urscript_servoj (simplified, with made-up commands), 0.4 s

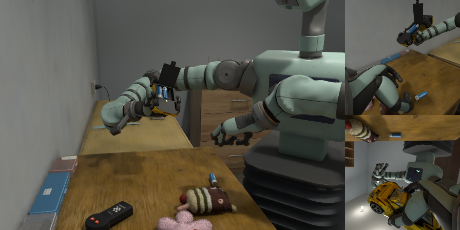R joints 21 83 -25 100 -22 107 -91, 388 -284 218, 29 69 67, -73 61 -32, 55, tips 11 4 104, 16 72 105, 2 72 105. L joints 92 44 -72 114 -109 49 -140, 382 -94 125, -37 -34 -86, -65 76 -2, 18, tips 14 -18 91, 14 -60 92, 5 -37 62. Torso joints 232. Camera 1019 190 397, -78 -56 -27, -58 81 0
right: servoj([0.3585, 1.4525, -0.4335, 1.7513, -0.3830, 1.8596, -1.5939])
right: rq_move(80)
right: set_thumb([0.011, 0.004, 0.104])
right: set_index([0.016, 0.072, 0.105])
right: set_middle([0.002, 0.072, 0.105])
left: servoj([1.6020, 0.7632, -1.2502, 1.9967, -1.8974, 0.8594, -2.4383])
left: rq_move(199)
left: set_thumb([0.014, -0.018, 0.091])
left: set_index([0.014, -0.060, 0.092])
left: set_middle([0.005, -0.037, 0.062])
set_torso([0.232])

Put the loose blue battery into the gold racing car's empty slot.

right: servoj([0.3615, 1.4595, -0.4424, 1.7422, -0.3833, 1.8806, -1.6109])
right: rq_move(127)
right: set_thumb([0.016, 0.056, 0.088])
right: set_index([0.017, 0.036, 0.095])
right: set_middle([0.004, 0.049, 0.100])
left: servoj([1.5526, 0.6137, -1.3506, 1.8829, -2.0305, 0.8116, -2.3972])
left: rq_move(200)
left: set_index([0.014, -0.061, 0.092])
